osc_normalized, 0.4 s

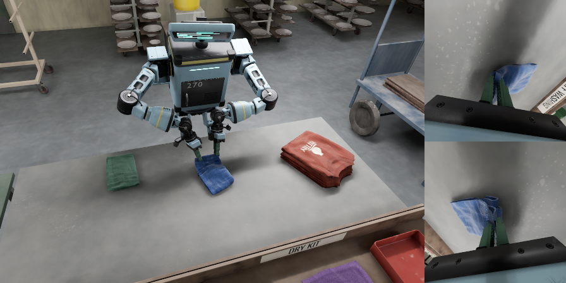R 485 -115 882, 34 28 -90, -90 -19 -40, 6. L 463 -11 881, 42 -11 -90, 90 19 40, 10. Base. Camera 1590 -373 2004, -72 21 -66, 26 96 3

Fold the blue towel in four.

[0.077, 0.012, 0.283, 0.013, -0.120, -0.025, 0.91, 0.087, 0.023, 0.277, 0.034, -0.111, -0.031, 0.90, 0.000, 0.000, 0.000]
